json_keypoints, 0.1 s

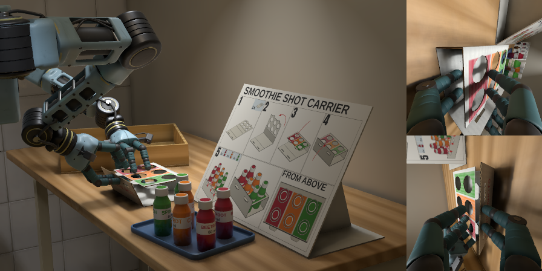R 353 11 72, 82 0 -58, -58 -1 -82, 26, tips 19 -21 131, 19 21 131, -19 21 131, -19 -21 131. L 430 67 36, 1 -80 -60, 1 -60 80, 45, tips 19 31 131, 19 -30 131, -19 -29 131, -19 31 131. Base. Camera -201 -1397 471, 48 85 -21, 87 -49 -3
{"right": {"points": [254.7, 10.5, 141.2, 366.0, 11.2, 90.9, 339.8, 10.9, 53.6], "thumb": [18.7, -20.7, 130.8], "index": [18.6, 21.2, 130.8], "middle": [-18.6, 21.3, 130.8], "ring": [-18.6, -20.5, 131.5]}, "left": {"points": [428.5, 162.2, 108.8, 430.3, 47.1, 62.0, 429.9, 86.2, 10.5], "thumb": [18.9, 31.3, 131.2], "index": [18.6, -29.5, 131.0], "middle": [-18.6, -29.4, 131.0], "ring": [-18.6, 30.7, 130.6]}, "base": [0.0, 0.0, 0.000]}

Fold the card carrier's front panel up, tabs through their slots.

{"right": {"points": [260.3, 10.5, 143.9, 371.6, 11.2, 93.6, 345.4, 10.9, 56.3], "index": [18.6, 21.4, 130.5], "middle": [-18.6, 21.4, 131.0], "ring": [-18.6, -20.4, 131.5]}, "left": {"points": [428.6, 162.1, 99.3, 430.3, 39.4, 62.7, 429.5, 93.1, -8.5], "thumb": [19.0, 31.3, 131.2], "index": [18.6, -54.4, 130.9], "middle": [-18.6, -56.3, 130.0], "ring": [-18.6, 31.0, 130.7]}}
